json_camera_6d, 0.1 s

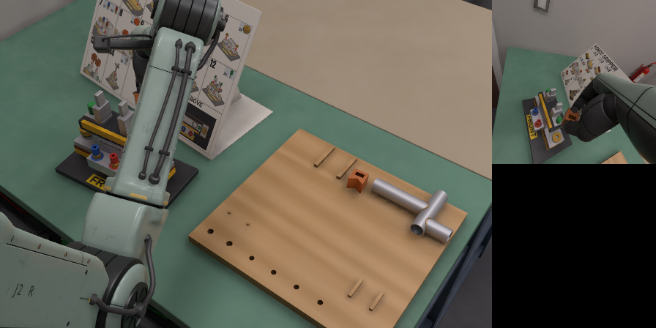R -162 -108 919, -20 70 69, -22 -72 66, 7, tips 20 38 148, 21 75 150, 9 54 76, -13 52 67. Base. Camera 819, -1 -69 -73
{"arm": {"position": [-0.162, -0.108, 0.919], "rotation": [-0.955, 0.019, -0.295, -0.219, -0.716, 0.663], "gripper": 0.007, "thumb": [0.020, 0.038, 0.148], "index": [0.021, 0.075, 0.150], "middle": [0.009, 0.054, 0.076], "ring": [-0.013, 0.052, 0.067]}, "base": [0.000, 0.000, 0.000]}

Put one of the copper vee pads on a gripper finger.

{"arm": {"position": [-0.171, -0.120, 0.915], "rotation": [-0.910, 0.125, -0.396, -0.369, -0.681, 0.632], "gripper": 0.000, "thumb": [0.023, 0.050, 0.145], "index": [0.023, 0.064, 0.147], "middle": [0.008, 0.053, 0.077], "ring": [-0.013, 0.052, 0.068]}, "base": [0.000, 0.000, 0.000]}
